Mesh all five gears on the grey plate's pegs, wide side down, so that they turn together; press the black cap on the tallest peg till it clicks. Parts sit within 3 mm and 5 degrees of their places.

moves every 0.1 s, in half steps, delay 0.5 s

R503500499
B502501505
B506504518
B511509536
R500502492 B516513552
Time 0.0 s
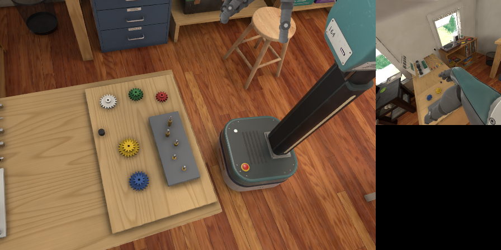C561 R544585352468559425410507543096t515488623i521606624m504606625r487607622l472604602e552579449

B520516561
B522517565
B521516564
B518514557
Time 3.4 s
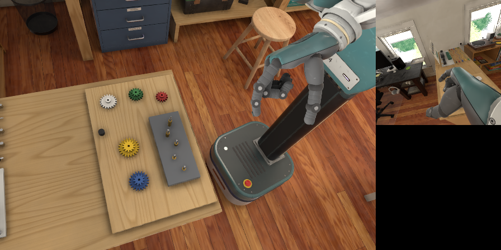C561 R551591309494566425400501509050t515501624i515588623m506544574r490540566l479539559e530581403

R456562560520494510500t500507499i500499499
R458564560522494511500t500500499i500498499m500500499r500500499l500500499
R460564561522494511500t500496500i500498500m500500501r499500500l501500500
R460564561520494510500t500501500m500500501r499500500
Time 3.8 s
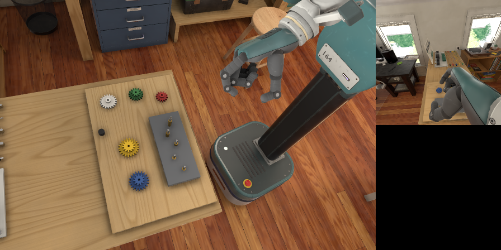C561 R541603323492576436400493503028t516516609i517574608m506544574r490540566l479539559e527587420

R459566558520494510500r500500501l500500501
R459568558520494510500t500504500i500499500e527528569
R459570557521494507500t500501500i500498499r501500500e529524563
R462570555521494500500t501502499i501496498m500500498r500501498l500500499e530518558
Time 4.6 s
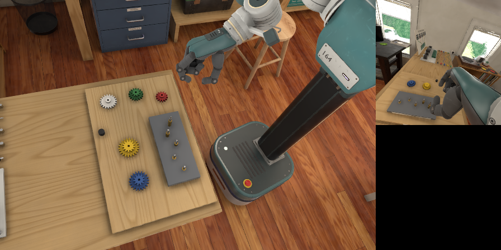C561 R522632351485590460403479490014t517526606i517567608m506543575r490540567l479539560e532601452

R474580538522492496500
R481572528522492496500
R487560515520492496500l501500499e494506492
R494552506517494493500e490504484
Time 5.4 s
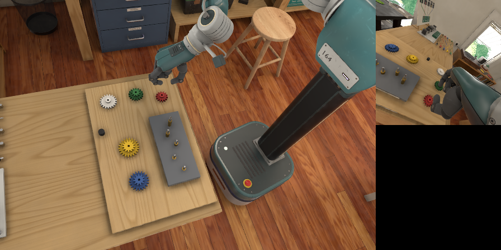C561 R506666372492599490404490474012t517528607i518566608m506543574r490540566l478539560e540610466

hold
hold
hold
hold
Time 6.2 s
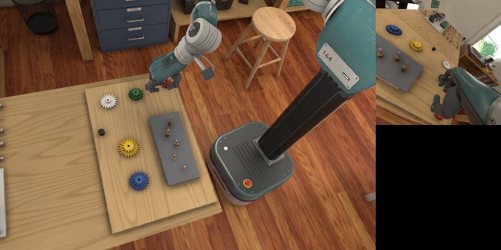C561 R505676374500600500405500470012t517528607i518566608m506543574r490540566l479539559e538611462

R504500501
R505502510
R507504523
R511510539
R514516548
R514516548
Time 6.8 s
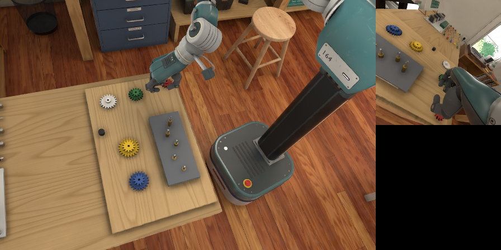C561 R505676374500600500405500470012t517528607i518566608m506543574r490540566l479539559e538611462

R512514537
R507512523
R507510513
hold
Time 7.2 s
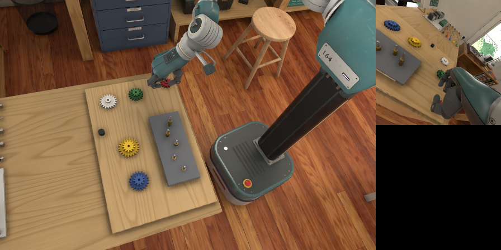C561 R507678380500600500405500470012t517528607i518566608m506543574r490540566l479539559e541611467

hold
hold
R500506500
R499514502
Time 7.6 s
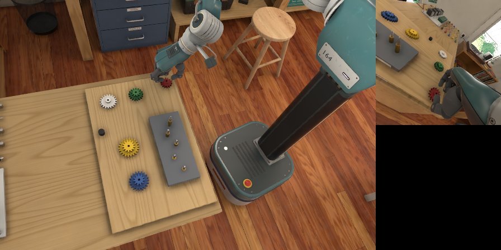C561 R508681387500600500405500470012t517528607i518566608m506543574r490540566l479539559e547611474

R499518502502500501500
R502516501
R503512499
R503506499
hold
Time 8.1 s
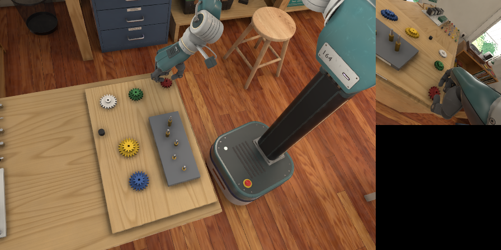C561 R509682388500600500405500470012t517528607i518566608m506543574r490540566l479539559e547611474

R502500501
Rt500503500i500497500
Rt500505500i500495500
Ri500495500
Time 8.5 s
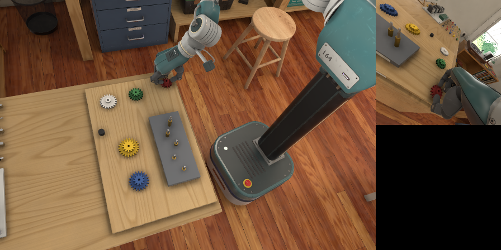C561 R508685388500600501405500470012t517528607i518566608m506543574r490540566l479539559e547612474

Ri500495500
Ri500495500
Rt500502500i501495500
Rt500499499i500499499
Rt501502497i501497497m500500498r500500498l500500499
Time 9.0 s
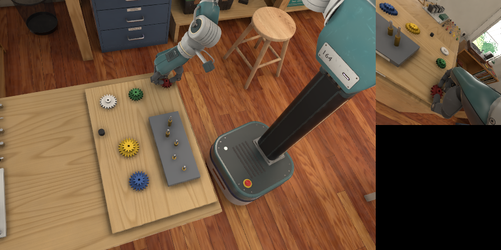C561 R508686388500600501405500470008t517530607i518564608m506543574r490540566l479539559e547612474

Rt501505496i501495496m500500497r500500497l500500497
Rm500500497r500500497
Rt500506498i501493498m500500497r500500497l501500497
Ri501493497m500500497r500500497
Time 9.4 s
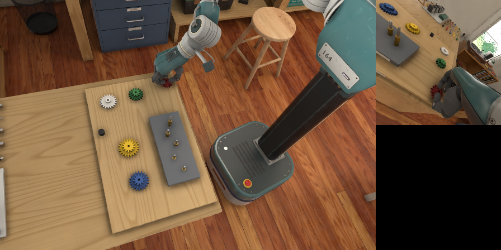C561 R508686388500600501405500470003t517533607i518559609m506543574r490540566l479539559e547612474

R503500499m500500497r500500497l501501498
Rm500500497r500500497l500500498
hold
R503500499m500500497r500501497l500500498
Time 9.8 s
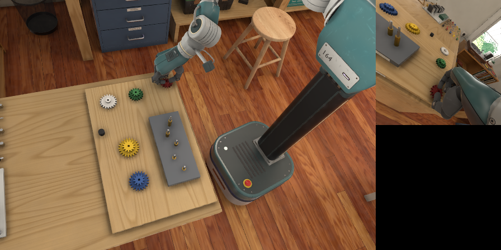C561 R508686388500600501405500470003t518533606i518559607m506543571r490540563l479539557e547612474

R503492497
R504480495
R505464485m500501498r499501499l500501499
R509454469
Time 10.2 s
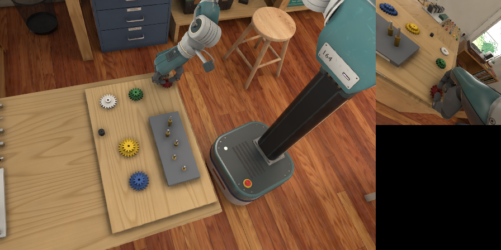C561 R508686388500600501405500470003t518533606i518559608m506543567r490540560l479540554e547612474

R513448445e469488463
R517448426m500501499r500501499l500501499e456486445
R519454412e450490426
R519460403e449494415
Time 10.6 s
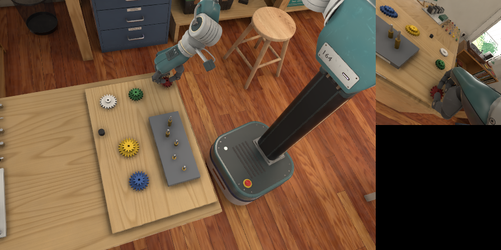C561 R508683388500600501405500470003t518533607i518559608m506543564r491541557l479540552e547612474

R521466400e452496404
R523472398499502502500e457494401
R524478396e464492393
R524482396
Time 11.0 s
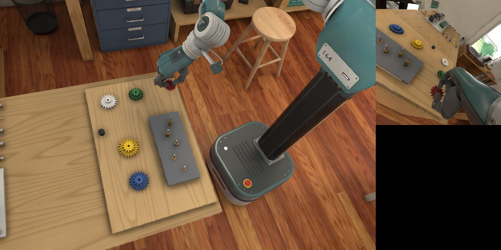C561 R511672375500600501405500470004t518533607i518559608m506545563r490542556l478541551e540610466

R522486396
R524494396
R523502398e497506396
R522510402e504508401
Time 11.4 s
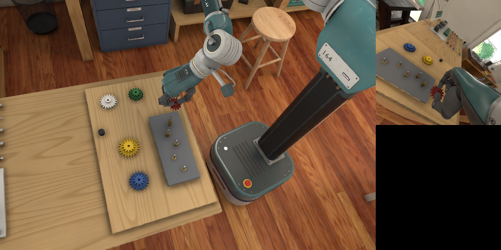C561 R515666353499600501404500471004t518533607i518559608m506545562r490542556l478542551e530608445

R518522415e508510413
R514534433
R511536459
R507536479
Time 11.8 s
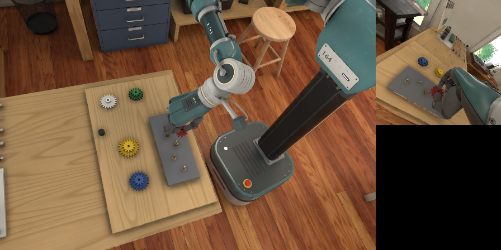C561 R519664331499600501404500471004t518533607i518559608m506545562r490542556l478542551e525608421

R503526490500502500500
R504516495
R505508497
hold
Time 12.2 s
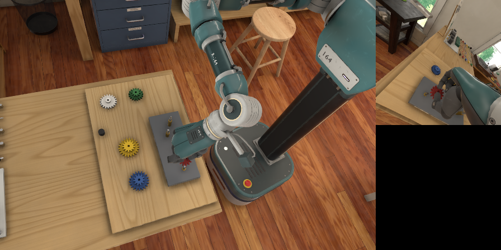C561 R522669314499600501404500471004t518533607i518559608m506545562r490542556l478542551e526611402

R502498501
hold
hold
hold
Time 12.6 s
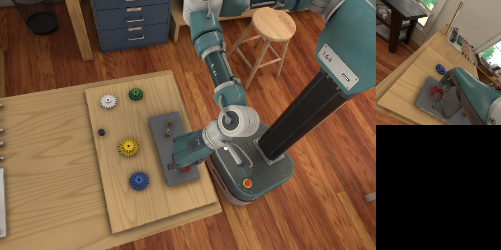C561 R522674312500600501404500472004t518533607i518559608m506545562r490542556l478542551e527614399

R502500501494500498500
R501500503485500493500
R501500504478500489500
R503502505477500487500
R503504503482500490500
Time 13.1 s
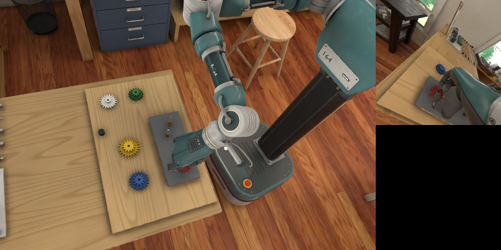C561 R522675312500600501404500472004t518533607i518559608m506545562r490542556l478541551e527615399

R503508499491500495500
R503510497
R503510499
R502510501
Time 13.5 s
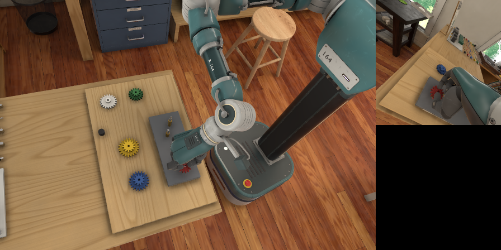C561 R522675312504600492404501471004t518533607i518559608m506545562r490542556l478542551e527617404

R502510501
R502510501e501500498
R503512499e500500500
R503510499
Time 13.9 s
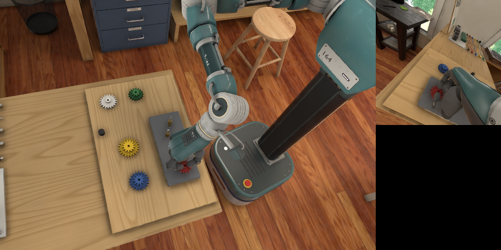C561 R522676312509598483404504471004t518533607i518559608m506545562r490542556l478542551e526620409

R503512499
R501508498
hold
R503500499
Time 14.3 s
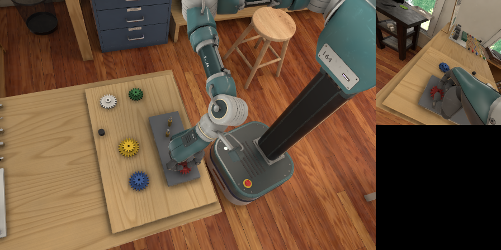C561 R522678312509598483404504471004t518533607i518558608m506545562r490542556l478541551e527620409

hold
hold
hold
hold
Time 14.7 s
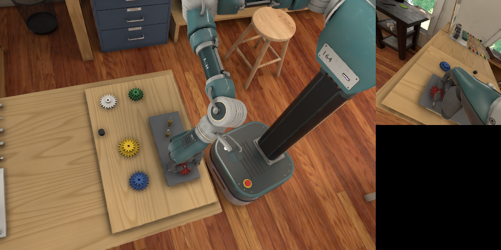C561 R522680312509598483404504471004t518533607i518558608m506545562r490542556l478541551e527621409

hold
R503498499t500503498i501496498
R503496499t500501500i500499500
Rt500499500i500501500
R503494499499500502500t500498500i500502500
R502490501493502510500t500497500i500503500
R501482503485502516500t500495500i499507500m500499503r500499502l500499502
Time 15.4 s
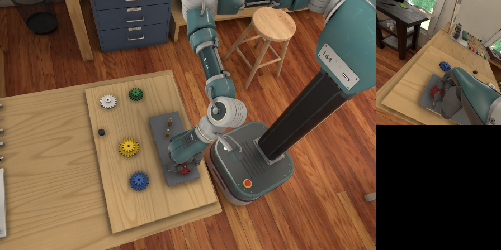C561 R522680312509598483404504471004t518533607i518558608m506545562r490542556l478542551e527621409

R499472502481504521500t500497500m500498507r500499504l500499503
R488462498480508523500t500499500i499503500m500498508l501498506
R463468491485508522500t499495500i499506500m500499507r500499506l500500504
R438482485492508519500t499492500i499508500m500500505l500500502e499494496
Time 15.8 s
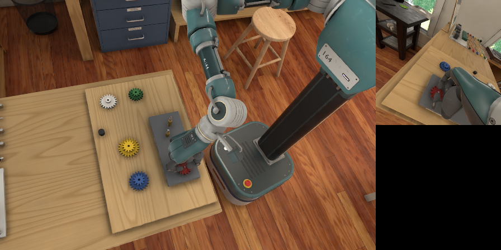C561 R522680312508598483404503471005t518532607i518559608m506545562r490542556l478541551e527621409

R424502481498510512500i499507500m500501503r500499505l500500502e500496485
R421516478505510506500r500500502e503498471
R429526480513508500500r500500502e504498461
R439526481521508494500l501500501
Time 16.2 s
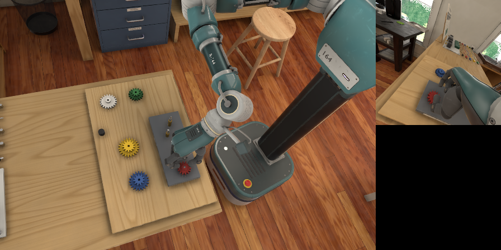C561 R520674312493595471404486475011t518528607i517566608m506543569r490541559l478540554e527622412

R453524483528508486500
R464518487529508482500l500500501
R478514491527506481500l500499501
R489510495524504482500
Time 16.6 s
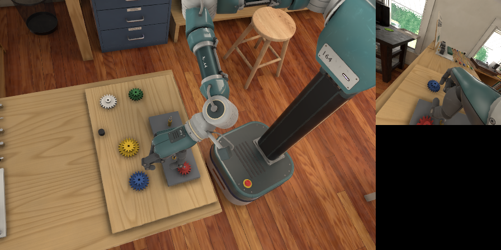C561 R504673308483594470404476482023t517520607i516574608m506544574r490540565l478540558e527621409

R497504497514502490500
R503500499505502497500
hold
R503498499500500500500
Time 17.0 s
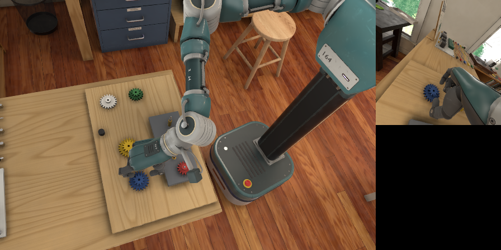C561 R493679306491599489402489484024t517520607i516574608m506544574r490540566l479540559e528620397

R503498499
hold
R504502501
R504508501
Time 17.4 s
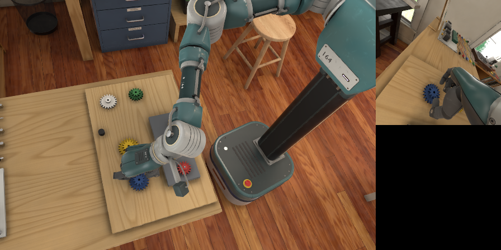C561 R491681305499600500401499486024t517520607i516574608m506544574r490540566l479539560e530619391

R504514501
R503518499
R503518499500498500500
R503512499
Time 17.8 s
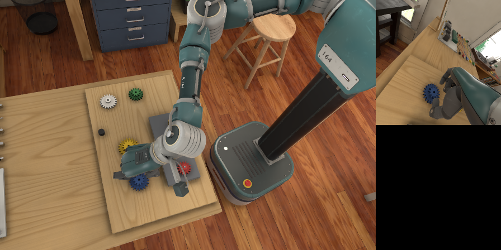C561 R491680305499600500401499486024t517520607i516574608m506544574r490540566l479539560e530619391

R502508501
hold
hold
Rt500503500i500497500
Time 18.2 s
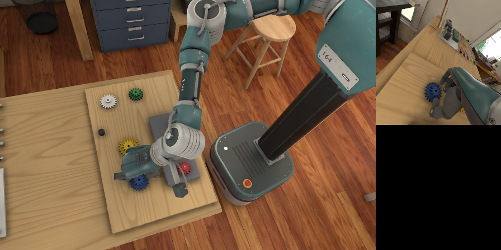C561 R491684305500600500401500486024t517520607i516574608m506544574r490540566l479539560e531620391

Rt501506500i501495500
Ri501495500
Rt500503500i500495500
Ri501495500
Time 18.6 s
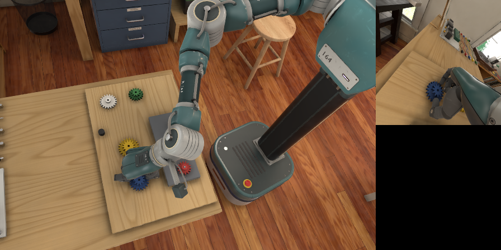C561 R491686306500600500401500485024t517520607i516574608m506544574r490540566l479539560e531622391

Rt500501500i501495500
Rt500499499i500499499
Rt500503498i500496498m500500498r500500498l500501498
Rt501508497i501493497m500500497r500500497l501500497
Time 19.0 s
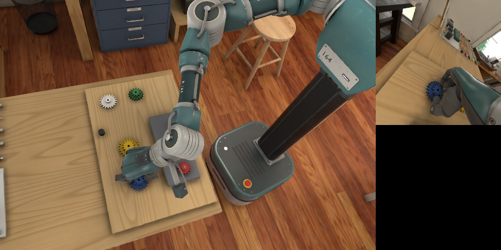C561 R491686306500600500401500485016t517525607i517569608m506544574r490540566l479539560e531622391

Ri501492497m500500497r500500497l501501497
Rt500508497i501491496m500500497r500500497l501501497
Rt499505499i501494498m500500497r500500497
Rt499504499m500500497r500500497l500500498
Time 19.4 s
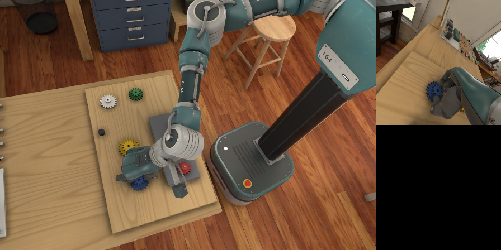C561 R491685306500600500401500485015t517524607i518566608m506544574r490540566l479539559e531622391

Rm500500497r500500497l500500498
Rm500500497l500500498
Rm500500497r500501498l500501498
R504492499
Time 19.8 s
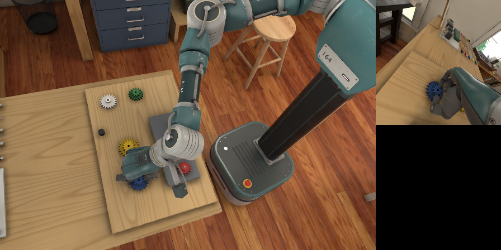C561 R491685306500600500401500485014t518526607i517566608m506544570r490540562l479540555e531622391

R506484502500498500500
R509470505499494502500t500504498m500501499r499501499e493480510
R518460510499492502500e489472522
R533454521500492500500
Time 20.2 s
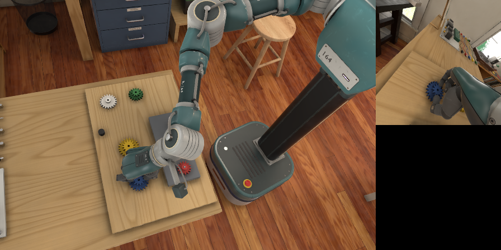C561 R491685305500600500401500485014t517526607i517566608m506544566r490540559l479540553e531621390

R548460534503494499500r500501499
R558468541500494500500
R566482544500492500500t500505497i501493497r500501499l500501499
R560490542500492500500t500506497i501492497m500500499r500501499e493496544
